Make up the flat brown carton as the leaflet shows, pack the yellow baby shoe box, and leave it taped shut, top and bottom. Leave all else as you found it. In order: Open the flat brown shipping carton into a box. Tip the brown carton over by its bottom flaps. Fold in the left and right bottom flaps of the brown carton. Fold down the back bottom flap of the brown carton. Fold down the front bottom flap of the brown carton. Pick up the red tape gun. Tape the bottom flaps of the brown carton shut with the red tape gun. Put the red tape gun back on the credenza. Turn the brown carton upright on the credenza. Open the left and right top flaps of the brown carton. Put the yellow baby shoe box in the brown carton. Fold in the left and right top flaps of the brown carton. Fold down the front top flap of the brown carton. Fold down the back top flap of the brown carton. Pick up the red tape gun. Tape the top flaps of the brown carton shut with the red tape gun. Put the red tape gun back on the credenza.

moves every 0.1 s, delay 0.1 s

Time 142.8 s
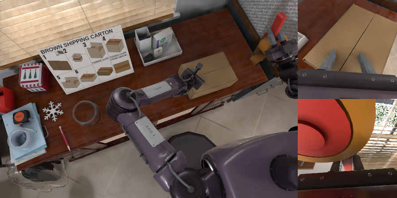C574 R633675383459465584409519463022e704651287 L569741356549570552573500432056e480649289

R500485493510502504500
R499494497
hold
hold
R508512503498500507500
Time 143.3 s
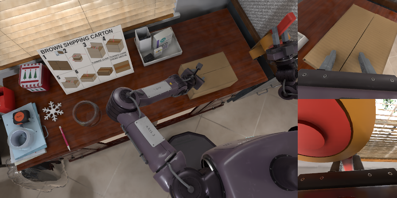C574 R634669380464451579407517468022e703657289 L569741356549570552573500432056e480649289

R518526507496500514500 L499507496
R521531509495500516500
R521530509494500516500 L499508497
R520530508494500516500e491529494 L499508496
R521530508495500517500e491532489
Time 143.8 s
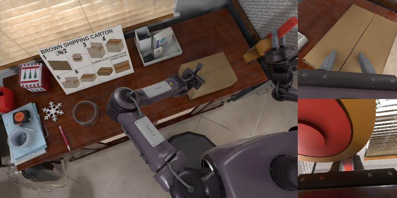C574 R643682384475450583406492467022e700668290 L569741356549570552573500432056e480649289

R522531508494500517500e490531488 L499509495
R521531509494501516500e489528487 L499509496
R521532509494501516500e487528487
R520531509494500517500e486527486 L499510496
R520531508494500517500e485526485
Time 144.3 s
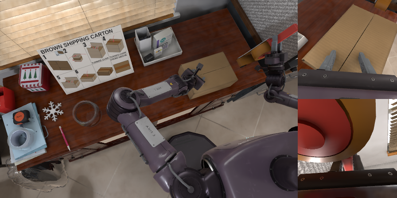C574 R655700389491454588414459470022e694684283 L569741356549569553573500432056e480650289

R519531507494500516500e484523488
R509531504495500514500e484520494
R498528501495501512500
R491521498497501509500
R487512495498500506500
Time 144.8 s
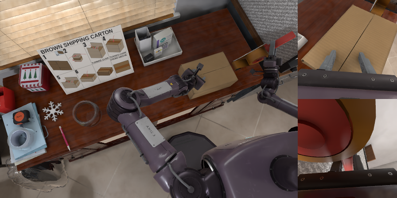C574 R662719392505463593430432477022e683698277 L570741356549569553573500432056e480650289

R486505495
R488500496
R493498497
hold
hold
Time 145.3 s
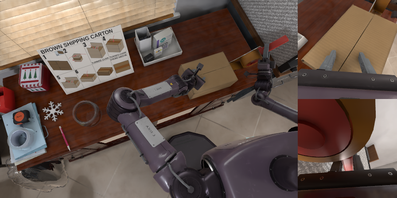C574 R657722390505464593432431477022e682700276 L570741356549569553573500432056e480650289

hold
R495493499
R494487498
R494485498500499502500
R494485498
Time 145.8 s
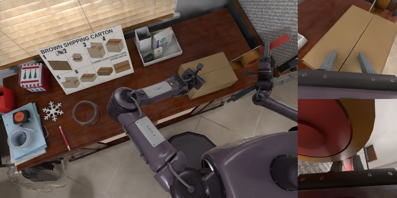C574 R656718390504463593430432476022e684698276 L570741356549569553573500432056e480650289

R494485498499500502500
R493485497500500502500
R492485497500499501500
R491485497500499500500
R490485496500500500500 L497510495
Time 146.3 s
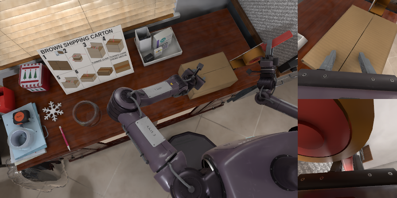C574 R655711390503462592427436475022e687695276 L570741356549569553573500432056e480650289

R489485496500500500500e501499496
R487485495501499499500
R485485494501499497500
R484486495501500497500
R483487494502500496500
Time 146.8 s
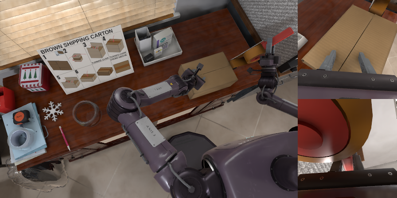C574 R649702388498458591420446473022e689693276 L570741356549569553573500432056e480650289

R479489493502499494500
R476490492502499492500
R474491491502499492500
R472492490502499492500
R471493490502499492500
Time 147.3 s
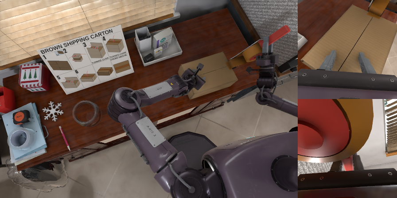C574 R639695384490453588411464470022e690691277 L570741356549569553573500432056e480650289

R472493490503499492500
R473493490503499492500
R472494490502499493500
R471495490502499493500
R469496489502499493500
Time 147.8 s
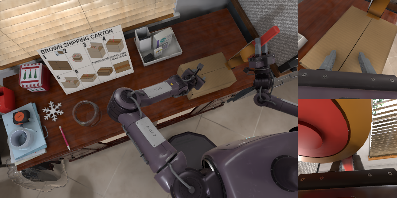C574 R626690380478450584406488468022e690690279 L570741356549569553573500432056e480650289

R468498488502499493500
R467500488503499493500e492507505
R467502489503499492500e491508506
R467502489502499492500e491509504
R467502488502499493500e491510503
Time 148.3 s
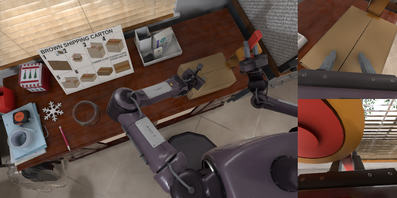C574 R612689375467450580406511469024e689690282 L570741356549569553573500432056e480650289

R467501488502499493500e490509504
R467499488503499493500e490509504
R467498488503499494500e490510504
R468501488501499495500e488511504
R470505489501500494500
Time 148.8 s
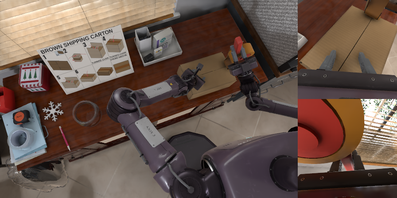C574 R595688369457451576410531470023e687692284 L569741356549569553573500432056e480650289

R472506490502500494500
R473507491502499493500 L498507496
R479507492501499494500 L491490492
R484506493501499495500 L484471489
R485506493501500495500 L481456488501499499500
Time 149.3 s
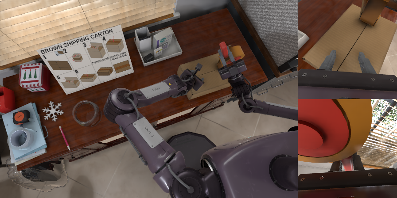C574 R582690365450455574416546471022e681697286 L565736353548571552573500432056e476645286

R485507492501500495500 L478454486502497498500
R486508492502500495500 L475456485504496498500e474479469
R486509493502500495500 L473459486505496497500e474482464
R486509494501499494500 L472460486505495496500e475486459
R485510494501499494500 L472460486505495496500
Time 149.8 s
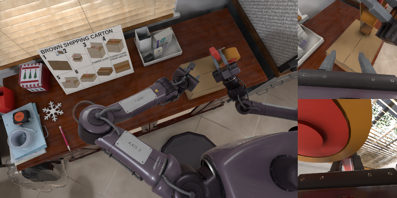C574 R574692362446457572421556474022e679698287 L553714347548565559577501436056e464636271

R486509494501500495500 L473460486505495496500
R484510493501500495500 L475459487505495496484
R480511491502500494500 L482459491506494496500
R476512490502500493500 L491460496506494496500
R469514489502500492500 L503460503506494496500
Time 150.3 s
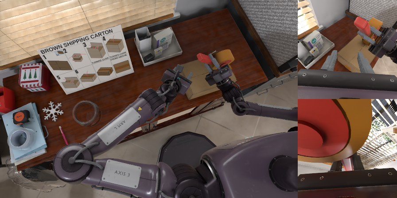C574 R565697359440462570431568477022e676700289 L540692340545554571584501445043e453633245

R464516487502500491500e476513506 L513461508506494496500e504486508
R460516485502500491500e473514506 L522466513505495497500
R459516484503500491500e470515503 L528472515504495497500
R460515484503499492500e469513501 L533482515502496498500
R462514485502499493500e470511500 L537493515500497500500
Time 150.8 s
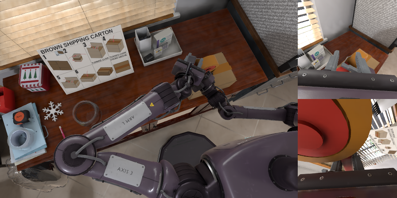C574 R543705351433471568447583483022e663706292 L550674347541544580589500454040e456626251

R466513487501500494500e470510500 L541505515498498501500
R468512487501500495500 L543514515496498502500
R470511488501500496500 L543518515495499502500
R471510489501500496500 L542521514495499503500
R473508490501500497500 L536525511495499503500
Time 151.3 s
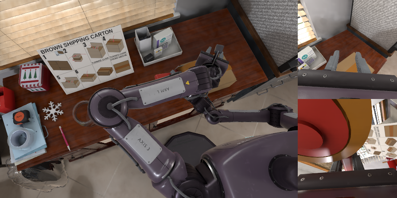C574 R524712345429479567461591487022e648711292 L572680356537551578590499457040e475618279

R477507491501500498500 L531529509495499502500e536508529
R483506492501500499500 L523535507494499503500e530511523
R488504494500500500500 L516540505494500503500e524517519
R491503495500500500500 L511545502494500503500e520521516
R493502497 L507549501494499503500e518524514
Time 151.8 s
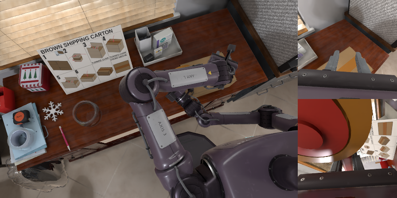C574 R513715341427483566468594489022e638713290 L586699361533561572591500459040e494623295

R495501497500500501500 L505550501494499503500e517525512
R495501497 L504550500494499503500e518525511
R495501497500500501500 L505550500494499503500e518525508
R495501497 L505548500494499503500
R496501498 L504542499495500502500
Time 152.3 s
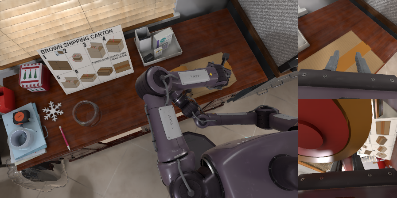C574 R510717340427484566470595490022e634713290 L590730362527572564592500461040e507640303

R498501498500500502500 L502535499497500501500
R499500498 L500526500
L500519499
R500499499499500503500 L500510499500500500500
hold
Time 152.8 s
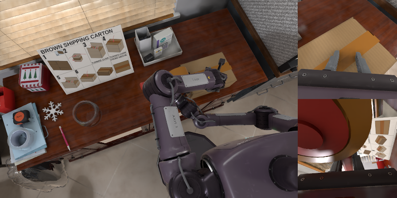C574 R509717339426484566471595491022e633713290 L590742363527573563592500461040e510647303

hold
R501499501
R500499500
R496500498499500502500
R491500496
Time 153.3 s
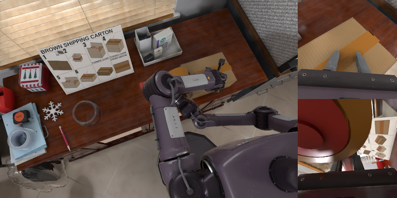C574 R508717339427485566471595490022e633713290 L590742363527573563592500461040e510647303

R488501496500500501500
R489503496
R490504497500500501500
R493505498500500499500
R497505499501500498500
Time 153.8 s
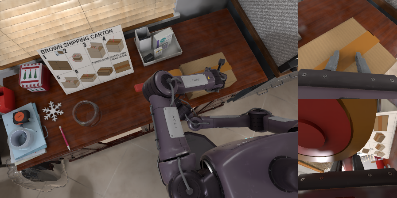C574 R502720337427485566471595490022e626713288 L590742363527573563592500461040e510647303

R500506499501500497500
R503506500
R504506501501500498500
R505505502
R506505503
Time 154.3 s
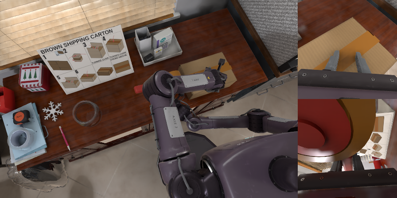C574 R502723336426485565473596490022e625714287 L590742363527573563592500461040e510647303

R506503503
hold
hold
R505505503
R506510503
R506512503
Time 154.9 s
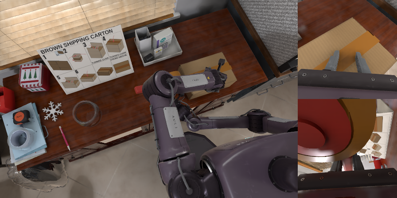C574 R502725336426485565472595490022e625714286 L590742363527573563592500461040e510647303

R506512504
R506512504
R507509504501501497500
R512496506499501503500
R518482508497501509500
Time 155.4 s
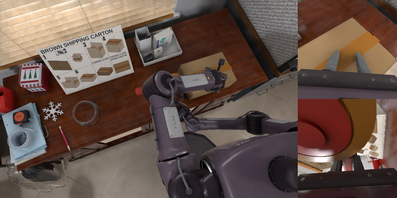C574 R503730337426484565469595489022e624714284 L590742363527573563592500461040e510647303

R520475509497501511500e513501504
R521474509497502512500e512501503
R522476509497501512500e512501501
R523477509496501512500e513501500
R524478509496501512500e512501499
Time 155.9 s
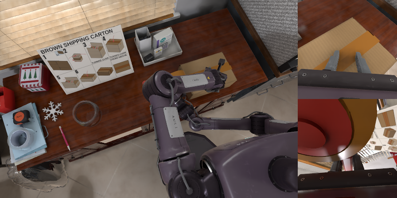C574 R512717340433470568444580480022e630715283 L590742363527573563592500461040e510647303

R520480507497501511500e508501499 L499507498
R496494499501501499500 L498494498
R470509491505500487500 L497479497
R458514485506500483500 L497465498e493478499
R458513482506500483500 L496462496
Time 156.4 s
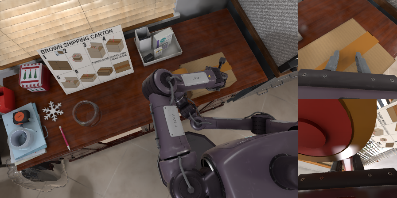C574 R509715340434469569442579480022e625715283 L590736362527574561592500461040e508642303

R469509486506500484500 L496459496502500499500
R481505492505500486500 L496455497505500498500
R490501496504500487500 L496452498506501497500
R495498497504500488500 L495449498507501497500
R498497499504500489500 L495448498508501497500e481475487
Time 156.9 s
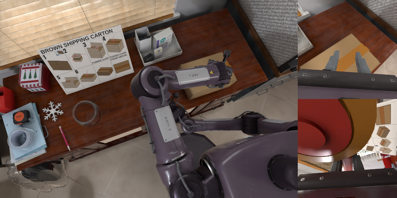C574 R496719335428480567464592488022e619714284 L587714361529569566592499460040e500632300

R499497499504499489500 L494449497508501497500e482476486
R503496499503499490500 L491451496508501496500e479479483
R509495502503500492500 L487456494507501497500
R521494506502500495500 L479464490506501497500
R534493511 L470472487505501498500
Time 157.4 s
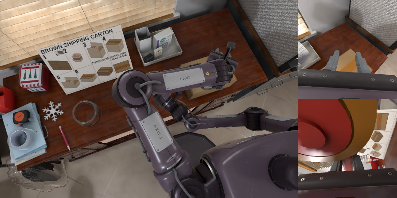C574 R498717336425490565481598494022e626713290 L580684359535556575591500458040e485618287

R543492514500500501500e541495514 L465477486504501498500
R547491515500500502500e543493513 L463481485504500498500
R548491515500500502500e544491510 L464487484503500499500
R548490516500500503500e543488508 L466491485502501499500
R548489516500500503500e542485506 L469496487501502500500
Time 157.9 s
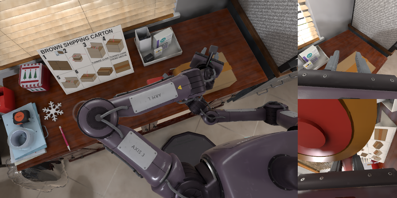C574 R523714344425489566479597492022e651709295 L560674351538549578590500457040e464619266

R548488516500500503500e541483504 L471503488501502500500
R547488516499500504500e540481502 L476509490500503501500
R547487515499500504500e538479501 L479515491498503501500
R548486516499500504500e537476500 L481518491497503501500
R548486516499500504500e535474499 L482521491497504502500
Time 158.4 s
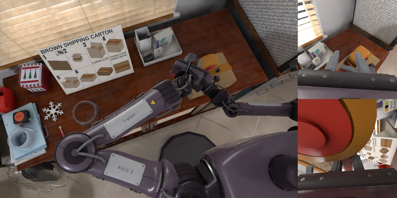C574 R546708352426485566472595490022e670700296 L547677346541550577588500453040e456626251

R547486515500500504500e532473498 L482521491498504502500
R546486515500500504500e529473497 L482520492498503501500
R546486515499500504500e527471496 L482520492497503501500
R544487514499500504500e523472495 L482520492497503502500
R527491508e512484497 L489511494
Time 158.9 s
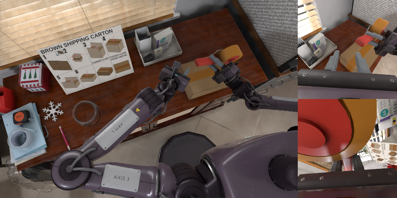C574 R573701361428480566463592487022e688684294 L536689341545555571585500447040e452633240

Re502496500
L500500499
hold
hold
hold
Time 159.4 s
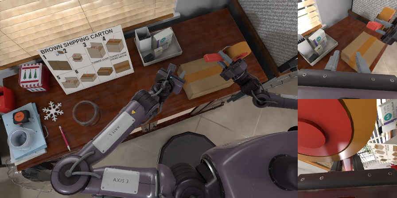C574 R580699364428479566460591486022e692680293 L533693340545556570584500446040e452635238

R501499498 L500499498500501500500
L499499497
hold
hold
hold
R507505506493501498500
